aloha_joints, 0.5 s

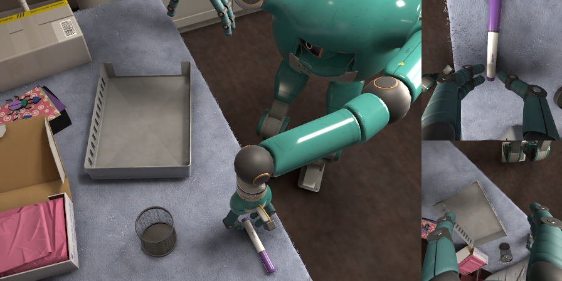R joints 53 130 20 117 -39 102 138, 329 -291 274, 0 0 -100, 0 100 0, 126, tips 0 -75 146, 12 74 147, -12 74 147. L joints 134 18 -95 37 -73 85 3, 657 -38 31, 5 5 -100, 73 -68 0, 23, tips 0 20 143, 12 -20 145, -12 -20 145. Torso joints 273. Camera 1015 22 910, -50 -21 -84, -38 92 0
[2.340, 0.315, -1.665, 0.639, -1.281, 1.490, 0.051, 0.18, 0.000, 0.020, 0.143, 0.012, -0.020, 0.145, -0.012, -0.020, 0.145, 0.930, 2.267, 0.346, 2.036, -0.679, 1.787, 2.408, 1.00, 0.000, -0.075, 0.146, 0.012, 0.074, 0.147, -0.012, 0.074, 0.147, 0.273]

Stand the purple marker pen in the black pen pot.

[2.320, 0.312, -1.670, 0.640, -1.288, 1.471, 0.051, 0.24, 0.000, 0.025, 0.145, 0.012, -0.023, 0.147, -0.012, -0.023, 0.147, 0.930, 2.267, 0.346, 2.036, -0.679, 1.787, 2.408, 1.00, 0.000, -0.075, 0.146, 0.012, 0.074, 0.147, -0.012, 0.074, 0.147, 0.273]
